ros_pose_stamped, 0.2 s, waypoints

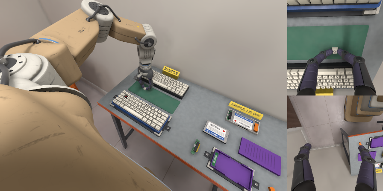R 326 -426 220, 0 0 -100, 0 100 0, 126, tips 0 -74 146, 0 74 147. L 427 441 19, 0 0 -100, -24 97 0, 11, tips 0 14 147, 0 -14 147. Base. Head 48 50. Camera 70 57 569, 43 48 -77, 74 -67 0
right_pose: {position: {x: 0.3263, y: -0.4259, z: 0.2201}, orientation: {x: 0.000, y: -1.000, z: 0.000, w: 0.001}}
right_gripper: {position: 0.1261}
right_thumb: {thumb_x: 0.0000, thumb_y: -0.0744, thumb_z: 0.1461}
right_index: {index_x: 0.0000, index_y: 0.0736, index_z: 0.1467}
left_pose: {position: {x: 0.4265, y: 0.4407, z: 0.0195}, orientation: {x: -0.120, y: 0.993, z: 0.001, w: 0.001}}
left_gripper: {position: 0.0111}
left_thumb: {thumb_x: 0.0000, thumb_y: 0.0138, thumb_z: 0.1466}
left_index: {index_x: 0.0000, index_y: -0.0139, index_z: 0.1472}
base: {forward: 0.0000, left: 0.0000, turn_left: 0.000}
head: {pan: 0.837, tilt: 0.874}

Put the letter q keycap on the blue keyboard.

right_pose: {position: {x: 0.3273, y: -0.4255, z: 0.2194}, orientation: {x: 0.000, y: -1.000, z: 0.000, w: 0.000}}
left_pose: {position: {x: 0.4265, y: 0.4407, z: 0.0295}, orientation: {x: -0.119, y: 0.993, z: 0.001, w: 0.000}}
left_gripper: {position: 0.0000}
left_thumb: {thumb_x: 0.0000, thumb_y: 0.0128, thumb_z: 0.1458}
left_index: {index_x: 0.0000, index_y: -0.0109, index_z: 0.1467}
base: {forward: -0.0001, left: 0.0001, turn_left: 0.000}
head: {pan: 0.835, tilt: 0.873}
